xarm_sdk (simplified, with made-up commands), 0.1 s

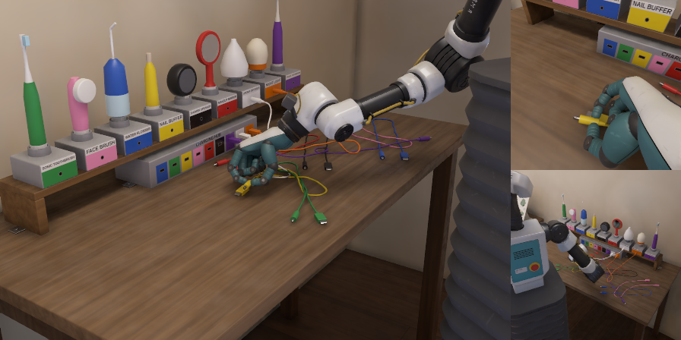R 410 -423 18, 40 33 -86, 64 -77 0, 1, tips 19 33 107, 21 54 108, 7 45 63, -10 43 56, -22 42 51. Base. Camera 881 655 533, -38 -84 -38, -91 42 -1
arm.set_servo_cartesian([409.6, -423.3, 17.7, 180.0, -30.9, 39.7])
arm.set_gripper_position(11)
arm.move_thumb(18.8, 33.5, 106.9)
arm.move_index(21.0, 54.4, 108.5)
arm.move_middle(6.6, 45.0, 63.1)
arm.move_ring(-10.4, 42.7, 56.1)
arm.move_little(-21.9, 41.8, 51.2)
base.move(0.0, 0.0, 0.0)

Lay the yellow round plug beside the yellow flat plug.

arm.set_servo_cartesian([399.8, -395.9, 18.0, 180.0, -30.9, 54.0])
arm.set_gripper_position(4)
arm.move_thumb(18.8, 40.0, 103.1)
arm.move_index(20.9, 44.8, 102.7)
arm.move_middle(6.6, 44.8, 62.5)
arm.move_ring(-10.6, 43.0, 56.0)
arm.move_little(-21.5, 41.8, 51.1)
